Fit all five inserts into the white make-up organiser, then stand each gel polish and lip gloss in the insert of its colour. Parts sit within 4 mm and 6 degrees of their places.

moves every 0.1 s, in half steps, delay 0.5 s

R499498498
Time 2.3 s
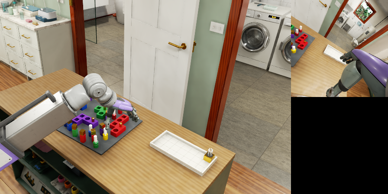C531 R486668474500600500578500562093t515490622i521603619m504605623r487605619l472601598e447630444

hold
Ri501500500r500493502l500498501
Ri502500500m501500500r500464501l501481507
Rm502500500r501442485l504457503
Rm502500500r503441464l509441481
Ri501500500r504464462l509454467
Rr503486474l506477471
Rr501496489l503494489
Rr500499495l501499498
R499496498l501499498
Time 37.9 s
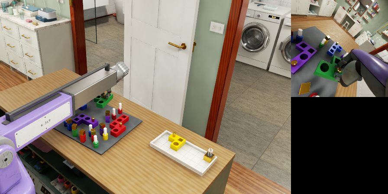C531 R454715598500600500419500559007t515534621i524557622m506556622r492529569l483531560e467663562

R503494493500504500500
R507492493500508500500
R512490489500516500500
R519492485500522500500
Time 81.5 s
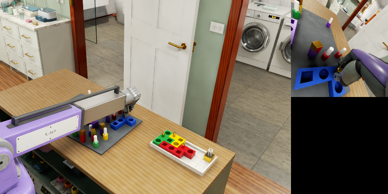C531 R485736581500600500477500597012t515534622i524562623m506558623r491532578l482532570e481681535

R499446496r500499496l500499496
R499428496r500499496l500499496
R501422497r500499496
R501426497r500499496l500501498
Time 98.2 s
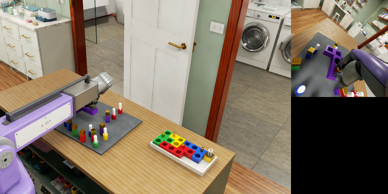C531 R442714567500600500437500578006t515536621i524558622m505556622r492529565l483531557e450662526

R529494483500522500500
R538494477500530500500
R544494473500534500500
R548494471500538500500
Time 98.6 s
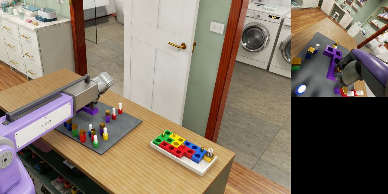C531 R443713567500600500440500580006t515536621i524558622m505556622r492528564l483531556e451662525

R552494470501538497500
R550496471501538497500
R550496471502540499500
R552498470500540500500
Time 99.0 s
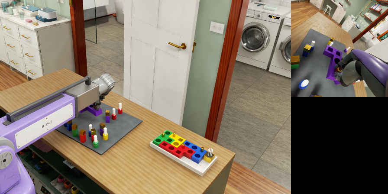C531 R450713563499600500457500590006t515536621i524558622m505556622r492528564l483531556e453661518

R551498471499538498500
R550498471501538497500
R551496471501540497500
R552496470502540499500
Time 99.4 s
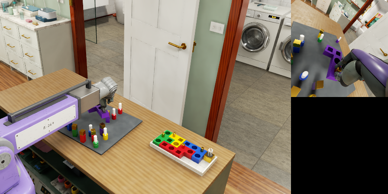C531 R461712557500600500484500599006t515536621i524558622m505556622r492528564l483531556e455661509

R552498470502540499500
R550498471499538498500
R550498471499538498500
R550498471501538497500
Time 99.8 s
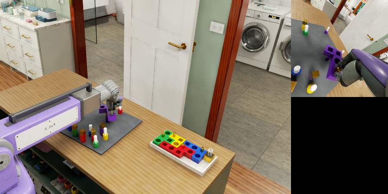C531 R472712552501600500513500599006t515536621i524558622m505556622r492528564l483531556e457660503

R552498470501540497500
R550498471501540497500
R550498471502538499500
R550498471500538500500
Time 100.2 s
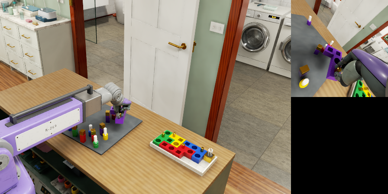C531 R483712546501600500540500592006t515536621i524558622m505556622r492528564l483531556e459660499

R550498471499540498500
R550498471501540497500t504517493
R550498471501540497500
R550498471501538497500
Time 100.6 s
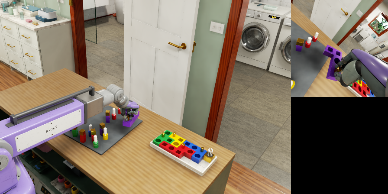C531 R493712540502600500564499577006t515536621i524558622m505556622r492528564l483531556e462661497

R550498471499538498500
R550498471500540500500
R550498471502540499500
R550498471501538497500
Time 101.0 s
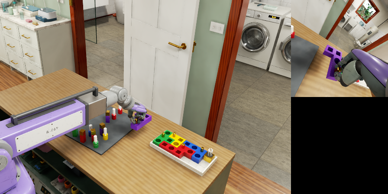C531 R504712535502600500584498555006t515536621i524558622m505555622r492528564l483531556e466661497

R552498470501538497500
R552498470499540498500
R550498471500540500500
R549498472502540499500
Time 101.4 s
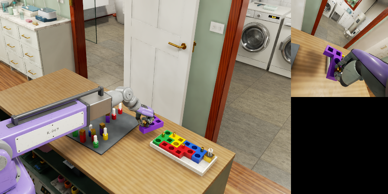C531 R515712529502600500596498529006t515536621i524558622m505555622r492528564l483531556e471661499

R550498471501538497500
R550498471501538497500
R552498473502540499500
R550498471502538499500
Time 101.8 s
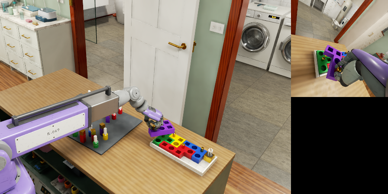C531 R526713523503600500600497501006t515536621i524558622m505555622r492528564l483531556e479661501

R552498470499538498500
R550500471501540497500
R549502472502540499500
R550504471502538499500
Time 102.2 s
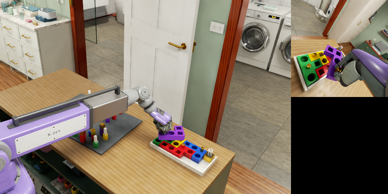C531 R537713518504600500596497473006t515536621i524558622m505555622r492528564l483531556e489662504

R550504471502538499500
R549506472502538499500i497489496
R546508472500536500500
R538510477500530500500
